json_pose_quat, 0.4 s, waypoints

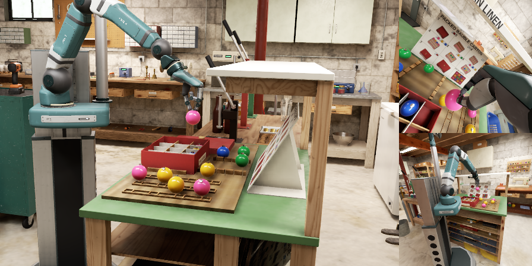R 365 503 1101, 2 3 -100, 54 84 4, 1, tips 15 35 124, 16 58 125, 7 44 67. Base. Camera 1797 217 1308, -96 21 -20, 21 98 3
{"arm": {"position": [0.365, 0.503, 1.101], "rotation": [0.007, 0.280, 0.960, 0.020], "gripper": 0.001, "thumb": [0.015, 0.035, 0.124], "index": [0.016, 0.058, 0.125], "middle": [0.007, 0.044, 0.067]}, "base": [0.000, 0.000, 0.000]}

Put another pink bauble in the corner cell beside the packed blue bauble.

{"arm": {"position": [0.342, 0.489, 0.976], "rotation": [0.004, 0.274, 0.962, 0.016], "thumb": [0.015, 0.039, 0.123], "index": [0.016, 0.054, 0.124]}}
